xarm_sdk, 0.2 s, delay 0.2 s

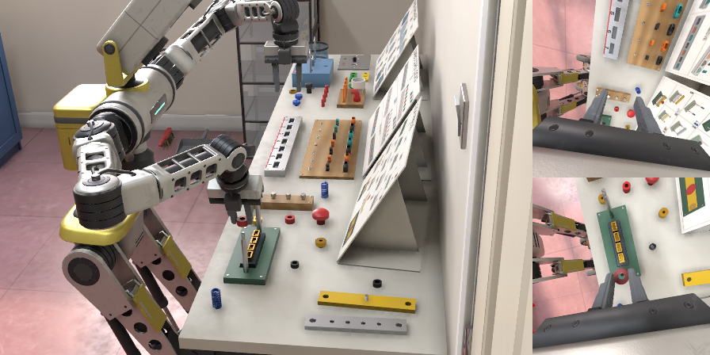R 342 -191 160, 0 38 -93, 100 1 0, 25. L 372 291 289, 0 0 -100, 100 2 0, 47. Base. Camera 709 -1606 986, -19 87 -45, 98 19 -5
right.set_servo_cartesian([342.2, -190.7, 160.1, 179.9, -22.2, 90.8])
right.set_gripper_position(191)
left.set_servo_cartesian([371.8, 290.8, 288.5, -180.0, -0.1, 91.0])
left.set_gripper_position(362)
base.move(0.0, 0.0, 0.0)

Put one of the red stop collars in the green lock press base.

right.set_servo_cartesian([341.3, -190.7, 148.2, 179.7, -22.1, 91.1])
right.set_gripper_position(0)
left.set_servo_cartesian([372.1, 291.0, 288.4, -180.0, -0.1, 91.0])
base.move(0.2, 0.0, 0.0)
